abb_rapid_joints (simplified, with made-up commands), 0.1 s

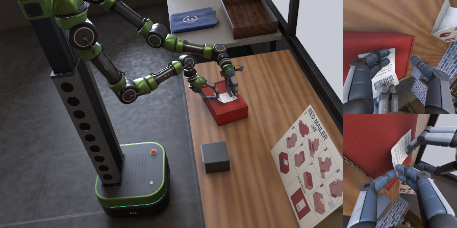R joints -28 11 88 -25 -96 32, 616 -88 116, 79 -31 -53, 59 17 79, 0, tips 0 -14 144, 12 -1 146, -12 2 146. L joints -13 38 40 82 -60 84, 706 -92 119, 16 -58 -80, 22 -77 60, 44, tips 0 32 145, 12 -30 146, -12 -30 147. Torso joints 677. Base. Camera 544 -1429 1235, -10 74 -67, 99 0 -15
T_ROB_R: MoveAbsJ [-28.3,10.9,87.5,-24.5,-95.5,31.9], v10, fine, tool0;
T_ROB_R: g_MoveTo 0.0;
T_ROB_R: Set_thumb [0.0,-13.8,144.3];
T_ROB_R: Set_index [11.5,-0.7,145.5];
T_ROB_R: Set_middle [-11.5,1.7,145.9];
T_ROB_L: MoveAbsJ [-12.8,37.6,40.4,81.7,-59.6,83.5], v10, fine, tool0;
T_ROB_L: g_MoveTo 44.3;
T_ROB_L: Set_thumb [0.0,31.7,145.1];
T_ROB_L: Set_index [11.5,-29.8,146.5];
T_ROB_L: Set_middle [-11.5,-29.7,146.7];
Set_torso [676.8];
Set_base [0.0,0.0,0.0];

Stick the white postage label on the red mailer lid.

T_ROB_R: MoveAbsJ [-28.3,10.8,87.8,-24.6,-95.6,32.0], v20, fine, tool0;
T_ROB_R: Set_thumb [0.0,-10.8,142.9];
T_ROB_R: Set_index [11.5,-5.1,143.6];
T_ROB_R: Set_middle [-11.5,-0.2,145.4];
T_ROB_L: MoveAbsJ [-12.9,35.0,47.9,79.1,-60.4,89.0], v300, fine, tool0;
T_ROB_L: g_MoveTo 45.9;
T_ROB_L: Set_thumb [0.0,31.1,144.9];
T_ROB_L: Set_index [11.5,-30.8,146.5];
T_ROB_L: Set_middle [-11.5,-31.3,147.2];
